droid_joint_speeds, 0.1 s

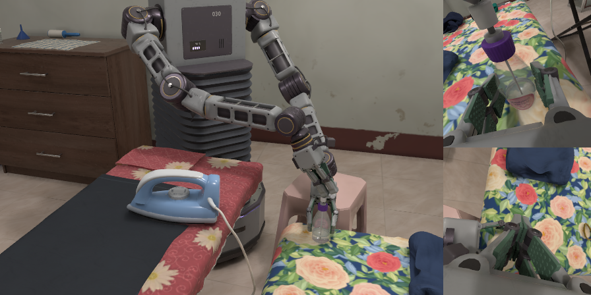R joints 54 -2 -47 45 -143 56 -2, 785 56 180, 44 32 -84, 58 -82 -1, 0. L joints 38 11 -47 42 -77 18 -76, 772 55 53, 67 -58 -47, -65 -76 -1, 55. Torso joints 147. Camera 1624 -718 781, -82 42 -39, 46 89 -2

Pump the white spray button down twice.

[-0.03, -0.03, -0.02, -0.12, 0.01, -0.12, -0.05, 1.00, 0.00, -0.01, 0.01, -0.01, 0.01, 0.00, -0.01, 0.60, 0.000]
